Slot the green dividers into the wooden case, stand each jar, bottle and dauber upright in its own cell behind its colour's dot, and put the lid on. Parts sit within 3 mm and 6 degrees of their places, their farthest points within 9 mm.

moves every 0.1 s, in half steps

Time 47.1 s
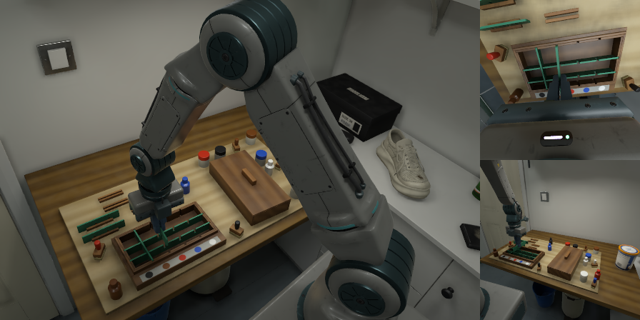C541 R469679387500600501583500556002e509545357

R502536496500486500500
R502518499
hold
R500500500500500500500
hold
R500500500
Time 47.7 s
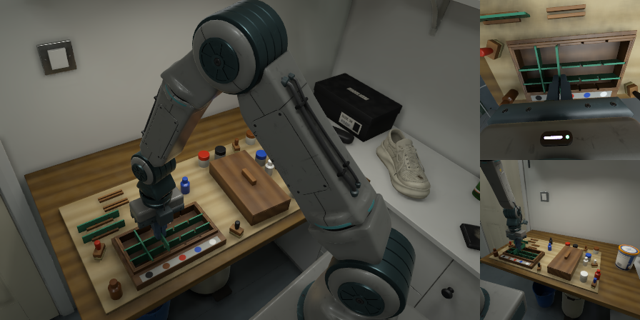C541 R469683386500600501580500560002e507548359

R500506500
R501512502500502500500
R502510503
R505504504
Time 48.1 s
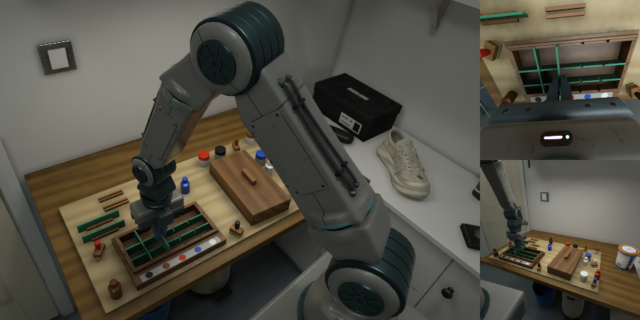C541 R469684387500600501581500559002e506549360

R504504502
R500506500
hold
hold
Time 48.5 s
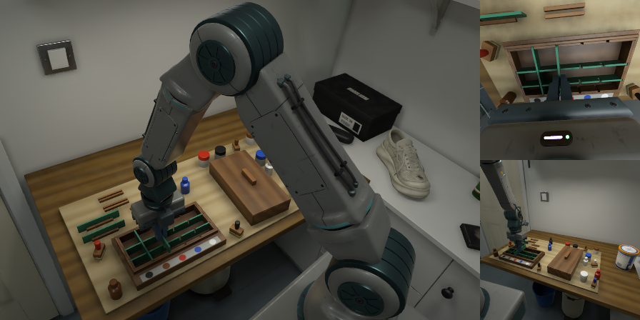C541 R470685387500600501581500559002e506549360

hold
R500514500
R500526500
R500528500
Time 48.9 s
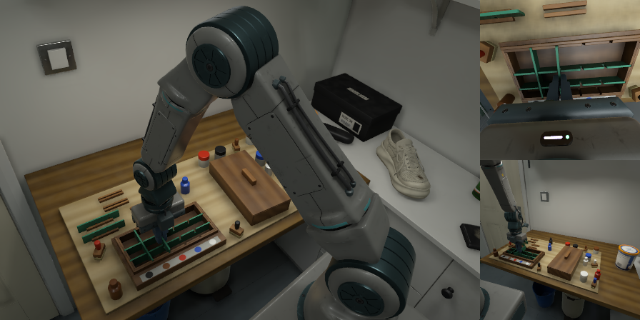C541 R470688387500600501581500559002e504551361

R500524500
R500520500
R500516500
R500510500
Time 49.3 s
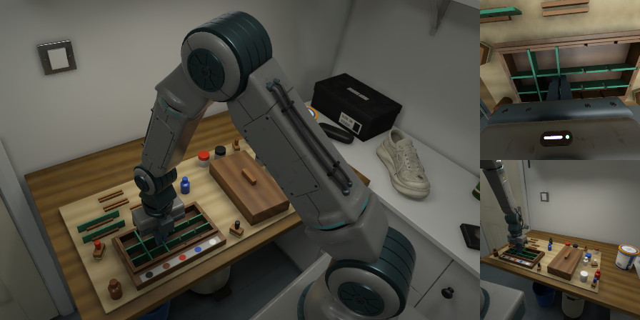C541 R469691387500600501581500559002e503553362

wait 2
R500506500
R500504500500500500511
R500502500
hold
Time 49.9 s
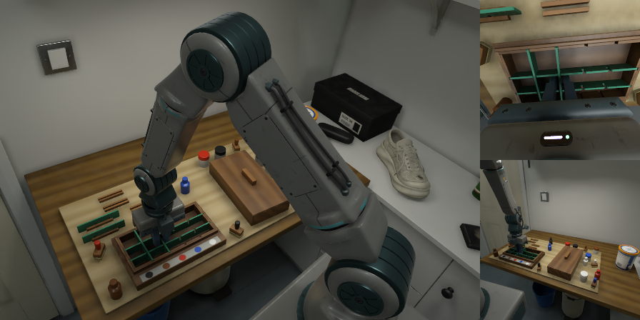C541 R469691387500600501581500559013e503553362

hold
R500496500500502500500
R500478500500508500500
R497454499500514500500
R494426499500522500500
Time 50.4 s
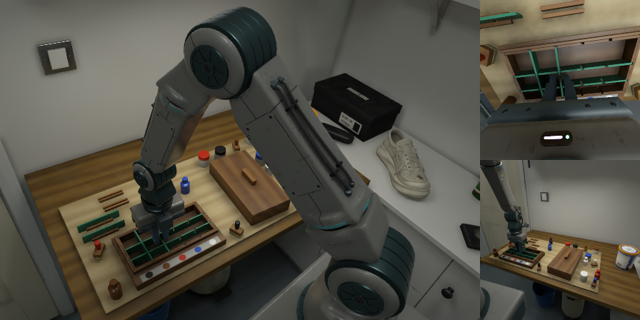C541 R469686387500600501584500555013e505550360

R489410502500530500500
R482412502500536500500
R476424504500538500506
R470438506499536498500
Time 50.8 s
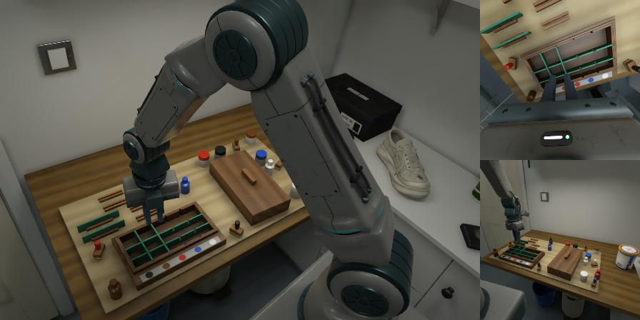C541 R466668387500600501595500532019e511542351

R466450506499536498500
R463462506500536500500
R461474507500536500500
R460484508500536500500
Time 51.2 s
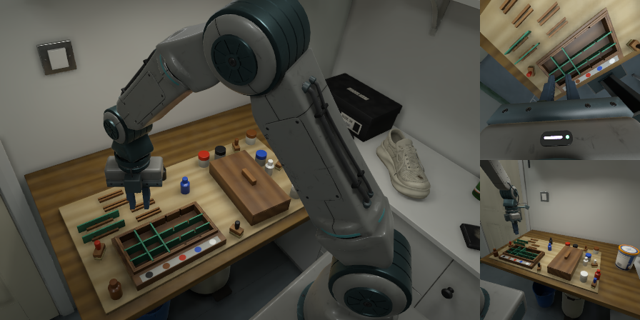C541 R458659389500600501600500505019e510541347

R458492506500536500500
R458498506501536502500
R458500506501536502500
R458504506500536500500
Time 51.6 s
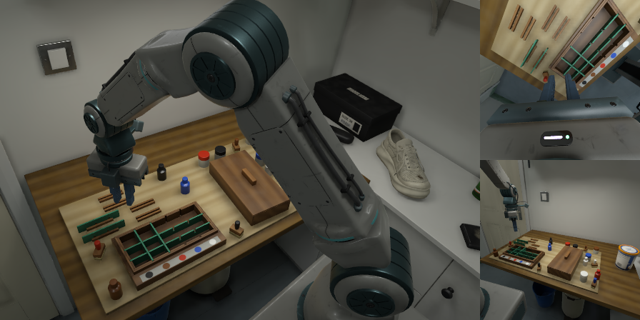C541 R449658390500600501598500478019e504545346

R458508506500536500500
R458514506500536500500
R460520505500536500500
R461528507501536502500
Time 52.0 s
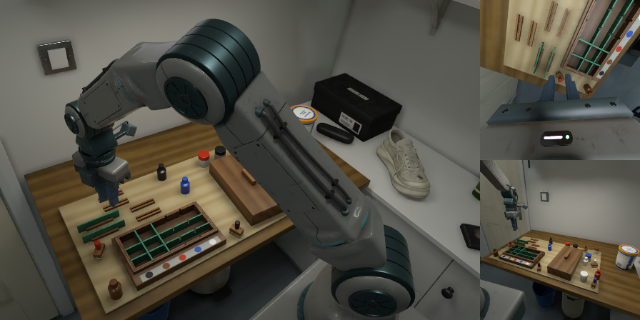C541 R440661391501600501588500452019e497552345

R464538507501536502500
R468550507500536500500
R472562504498534501500
R478574503498532501500
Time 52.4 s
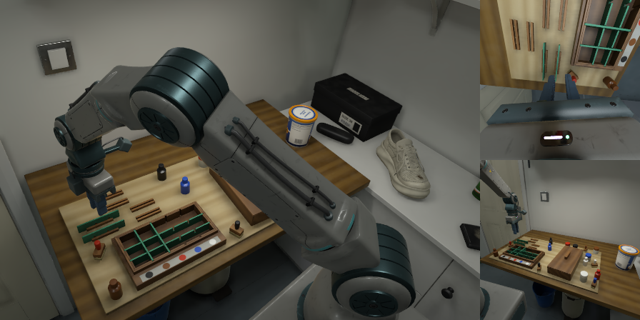C541 R432673392500600500570500429019e486565346

R485578503501530502500
R492564503501522502500
R497540499501514502500
R501518502500506500500
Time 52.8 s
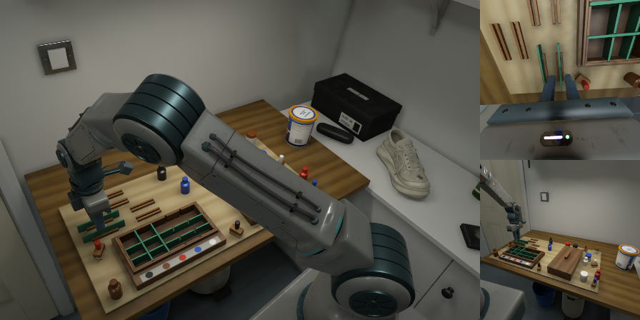C541 R431685393500600501559501419019e483570347

hold
hold
R502498499
R502502499
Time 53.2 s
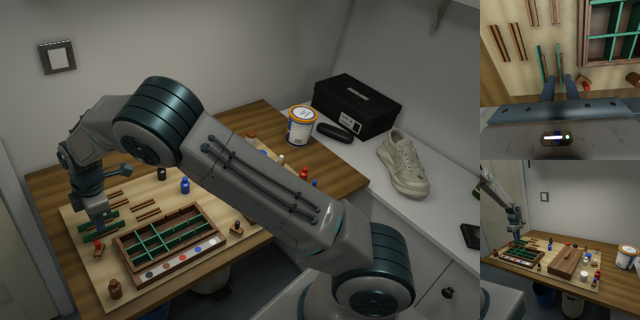C541 R431686393500600501559501419019e483571347

R500518500
R500534500
R500532500
R500522500
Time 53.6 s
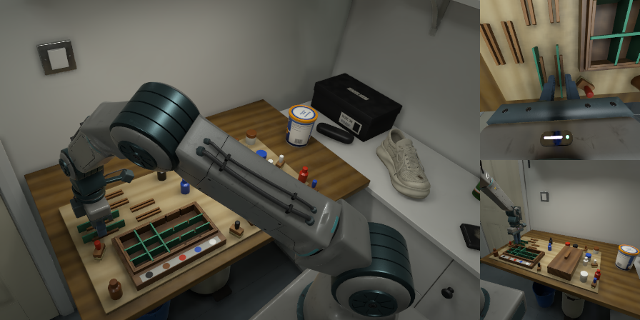C541 R431691393500600501559500419019e481574348

R500512500
hold
hold
R502498499500500500481
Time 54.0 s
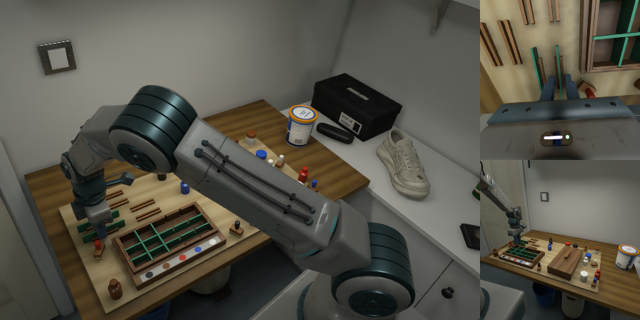C541 R431693393500600501559501419019e481575348

hold
hold
hold
R500496500
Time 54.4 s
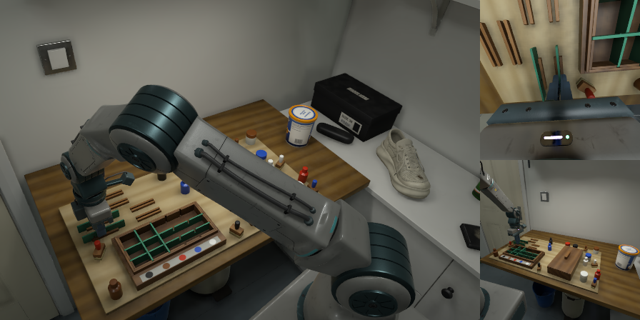C541 R431692393500600501559500419002e481575348

R500476500500494500500
R503452501500486500500
R508424502500478500500
R514406500500470500500
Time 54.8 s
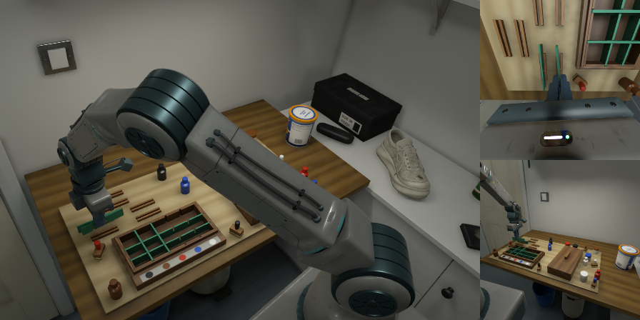C541 R432680393500600501568501427002e484568347

R522402500500466500500
R529414500500464500500
R534430501500462500500
R542444501499462498500
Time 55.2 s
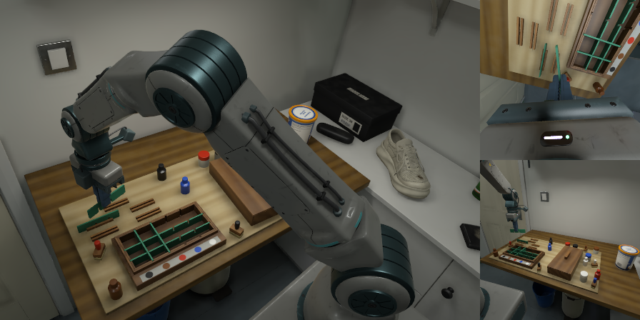C541 R438663393499600501586501449002e494555346

R546456501499464498500
R546468501500464500500
R548478499502464499500
R549484501502464499500
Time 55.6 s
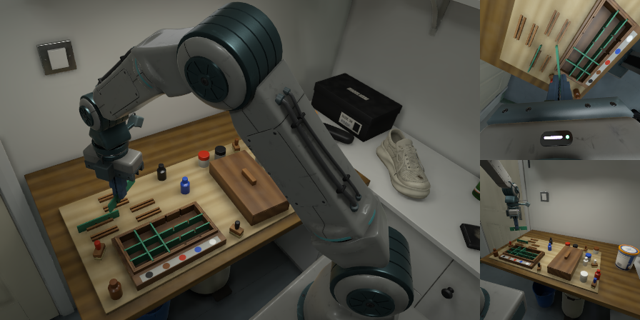C541 R448656393500600501596500474002e504546347

R550490500499462498500
R552496502499462498500
R550502500500464500500
R550506500500464500500
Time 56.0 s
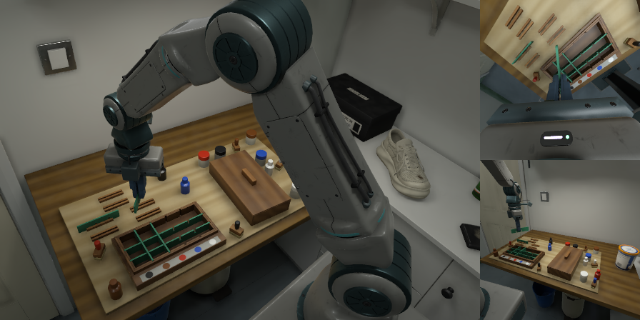C541 R461656393500600501600500505002e513540349

R549512498500464500500
R549518501500464500500
R547526502499464498500
R546536501499464498500
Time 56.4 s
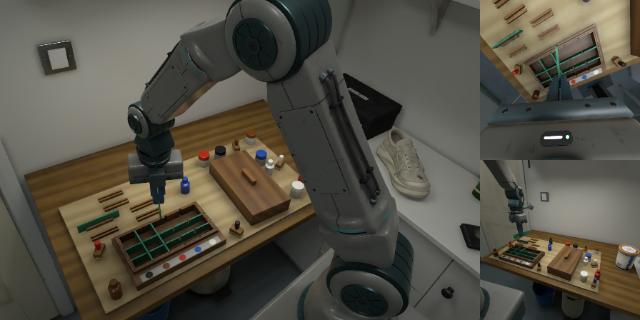C541 R470660393500600501596500529002e517538351

R542550501500462500500
R537562502500462500500
R529576500500466500500
R519582499500470500500
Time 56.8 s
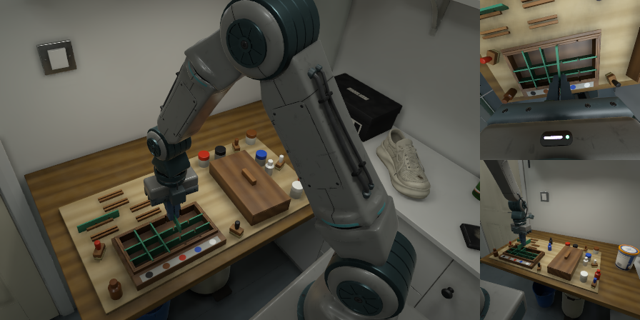C541 R477677393500600500583500555002e513544360

R510566501500480500500
R503540501501488502500
R502518499
hold
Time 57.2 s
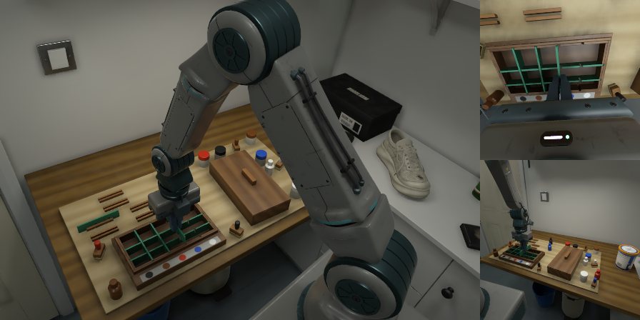C541 R478683393499600501580500560002e511547363

hold
hold
R500506500
R500512500500502500500
R504510502
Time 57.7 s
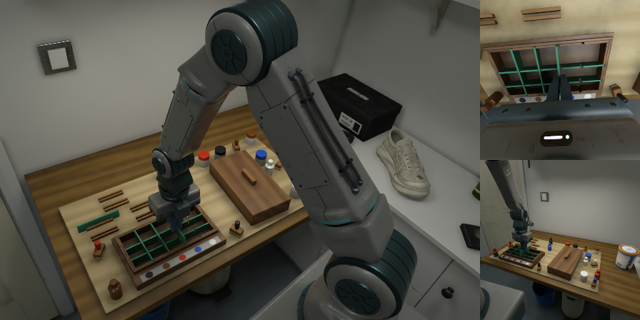C541 R478684393499600501581500559002e510548364

R505504504
R504506502
R500506500
hold
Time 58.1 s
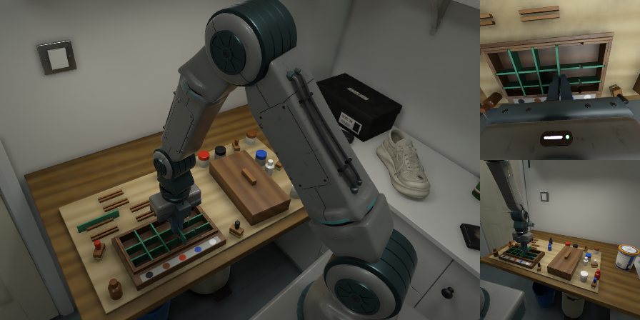C541 R478685393499600501581500559002e510548365

hold
R500514500
R500526500
R500530500
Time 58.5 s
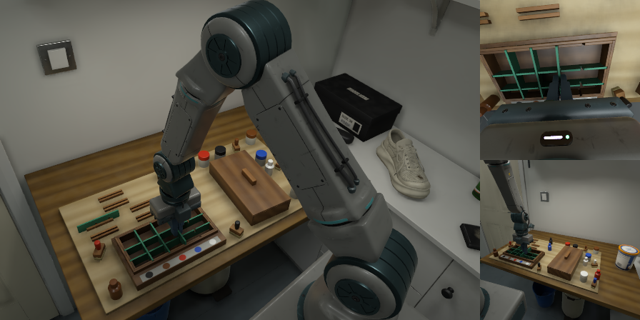C541 R478688393499600501581500559002e509550366

R500524500
R500520500
R500514500
R500510500
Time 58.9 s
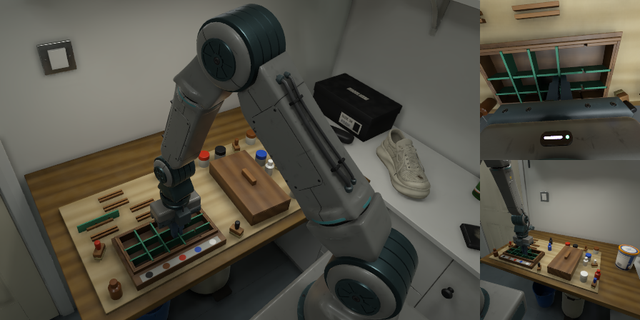C541 R478691393499600501581500559002e507552367

hold
hold
R500506500
R500502500499500498511
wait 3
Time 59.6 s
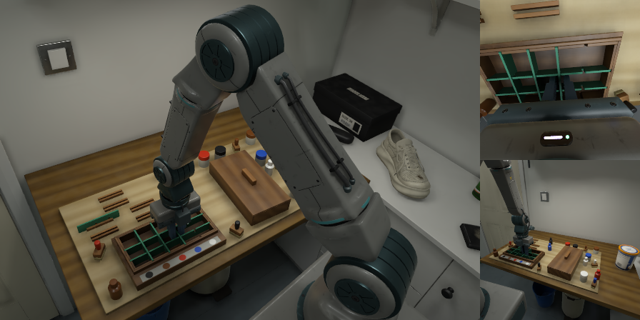C541 R478691393500600500581500559013e507552367

R500496500
R500478500500494500500
R498454501500486500500
R494426502501478502500
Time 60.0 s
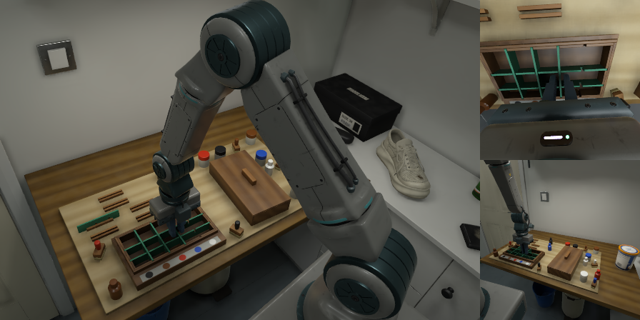C541 R478686393500600500578500563013e510549365

R488408501500470500500
R479414502500466500500
R468434507500464500506
R458462509500464500500
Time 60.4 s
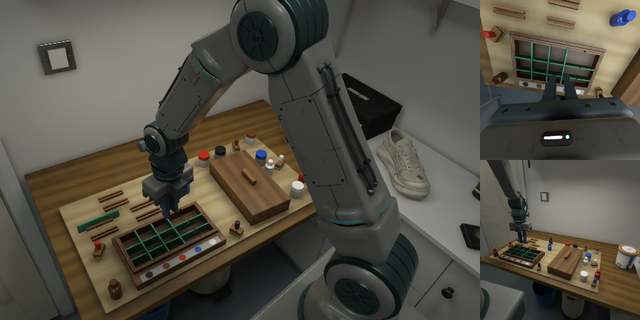C541 R474669394499600501560500580019e518541360

R455484511500464500500
R451498509499464498500
R449500510500464500500
R451500509500464500500
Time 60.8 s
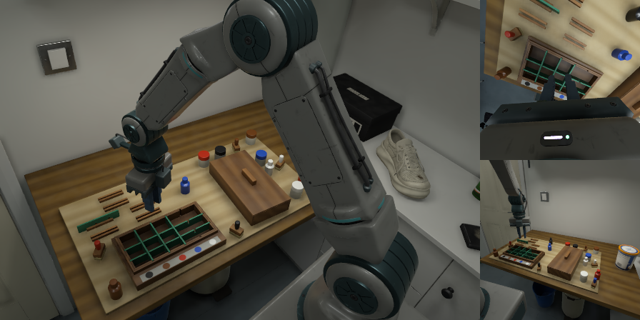C541 R463667396500600500537500593019e515544363

R453500509500464500500
R452502511500464500500
R449502510500464500500
R451502509501464502500
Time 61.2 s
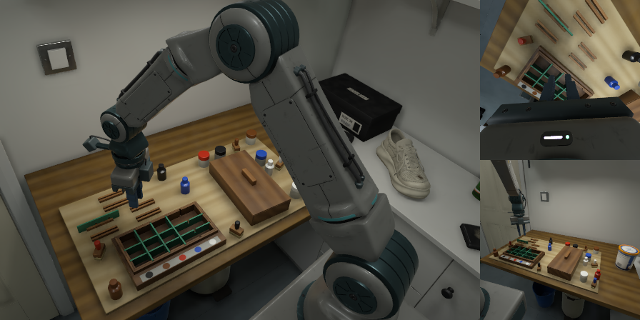C541 R451667398500600500507500600019e510550368

R451504509501464502500
R452506511500464500500
R452508511500464500500
R453514509500464500500
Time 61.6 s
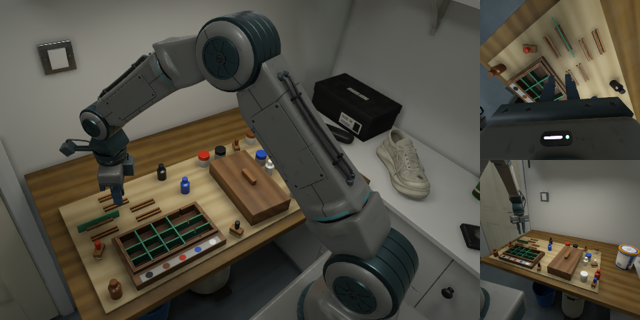C541 R442668401500600500483500599019e506555371

R452520508500464500500
R453530509501464502500
R457538507501464502500
R466552506500466500500
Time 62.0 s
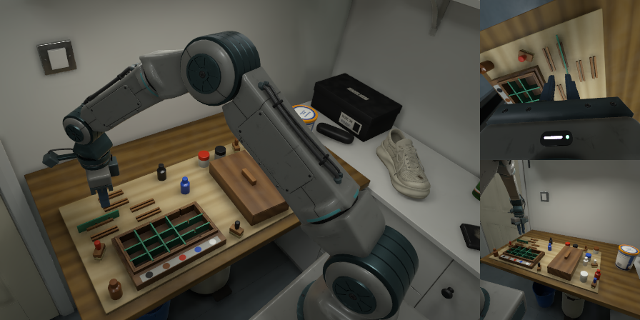C541 R432674402500600501457499590019e500565375

R474560505500470500500
R485552503498478501500
R494534502501486502500
R498516501501494502500
